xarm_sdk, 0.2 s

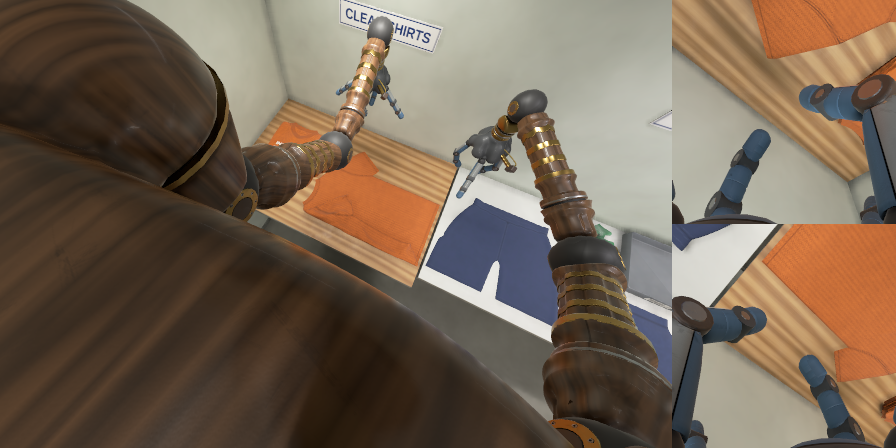R 789 -68 1190, 0 0 -100, -18 98 0, 50, tips 0 -35 179, 146 0 157, 0 35 179, -146 0 158. L 802 412 1188, 0 0 -100, -98 -18 0, 45, tips 0 32 179, 146 0 157, 0 -33 179, -145 0 158. Base. Head 38 70. Camera 84 34 1936, 26 20 -94, 61 -79 0
right.set_servo_cartesian([789.1, -68.1, 1189.8, -179.9, 0.2, -169.6])
right.set_gripper_position(219)
right.move_thumb(0.0, -35.0, 178.7)
right.move_index(146.2, 0.0, 157.4)
right.move_middle(-0.1, 35.1, 178.7)
right.move_ring(-145.8, 0.0, 157.5)
left.set_servo_cartesian([802.4, 412.1, 1188.4, -179.8, 0.0, -79.5])
left.set_gripper_position(198)
left.move_thumb(0.0, 32.4, 178.7)
left.move_index(146.3, 0.0, 157.3)
left.move_middle(0.2, -32.7, 179.0)
left.move_ring(-145.5, 0.0, 157.8)
base.move(0.0, 0.0, 0.0)
head.move(37.6, 70.3)

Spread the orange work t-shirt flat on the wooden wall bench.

right.set_servo_cartesian([789.1, -68.4, 1188.8, -180.0, 0.2, -169.6])
right.move_thumb(0.0, -35.5, 178.8)
right.move_index(146.1, 0.0, 157.5)
right.move_middle(0.0, 34.9, 178.8)
right.move_ring(-145.9, 0.0, 157.4)
left.set_servo_cartesian([802.8, 412.1, 1187.7, -179.9, 0.0, -79.5])
left.set_gripper_position(197)
left.move_thumb(0.0, 32.2, 178.6)
left.move_index(146.4, 0.0, 157.1)
left.move_middle(0.2, -32.6, 179.0)
left.move_ring(-145.8, 0.0, 157.6)
base.move(-0.2, -0.2, 0.0)
